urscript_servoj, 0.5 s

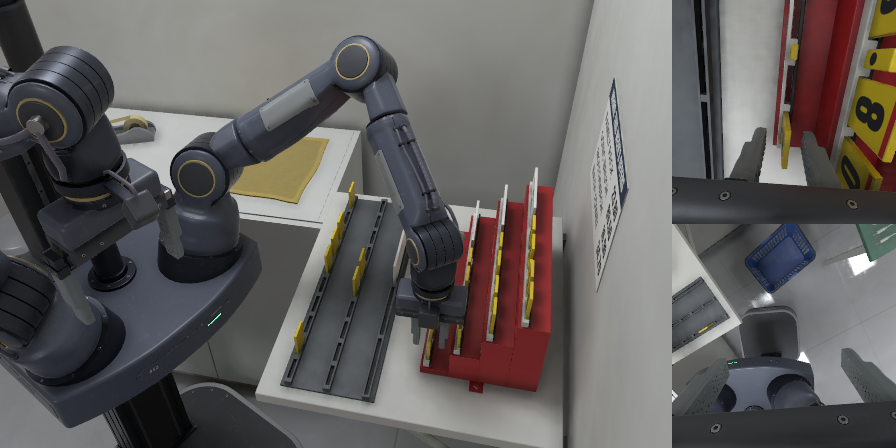R joints -19 11 16 71 -20 110 30, 377 -147 476, 0 0 -100, 0 -100 0, 110. L joints 29 47 33 92 -54 58 -35, 510 263 62, 0 0 -100, 90 43 0, 34. Torso joints 585. Base. Camera 886 -371 978, -50 56 -66, 77 63 -6
servoj([-0.3352, 0.1915, 0.2803, 1.2327, -0.3577, 1.9138, 0.5273]) # right
rq_move(0) # right
servoj([0.5027, 0.8201, 0.5680, 1.6087, -0.9414, 1.0046, -0.6099]) # left
rq_move(177) # left
set_torso([0.585])
set_base([0.000, 0.000, 0.0000])

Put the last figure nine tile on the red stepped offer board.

servoj([-0.3352, 0.1906, 0.2804, 1.2335, -0.3575, 1.9138, 0.5274]) # right
servoj([0.4913, 0.6963, 0.6145, 1.6676, -0.8623, 1.0680, -0.6105]) # left
set_base([0.000, 0.000, 0.0002])
